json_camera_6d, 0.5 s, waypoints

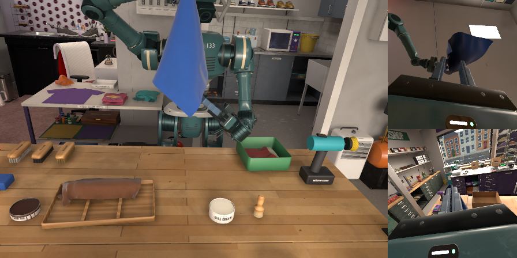R -27 -382 715, 36 45 -82, -93 11 -35, 2. L 31 -96 876, -68 -51 -52, 34 42 -84, 32. Base. Camera 604, 6 -90 -43
{"right": {"position": [-0.027, -0.382, 0.715], "rotation": [0.066, -0.889, -0.454, -0.931, 0.108, -0.348], "gripper": 0.002}, "left": {"position": [0.031, -0.096, 0.876], "rotation": [-0.648, 0.753, 0.113, 0.337, 0.416, -0.844], "gripper": 0.032}, "base": [0.000, 0.000, 0.000]}

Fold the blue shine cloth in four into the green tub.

{"right": {"position": [-0.027, -0.382, 0.715], "rotation": [0.066, -0.889, -0.453, -0.931, 0.109, -0.349], "gripper": 0.003}, "left": {"position": [0.017, -0.110, 0.867], "rotation": [-0.636, 0.764, 0.110, 0.354, 0.416, -0.838], "gripper": 0.032}, "base": [0.000, 0.000, 0.000]}
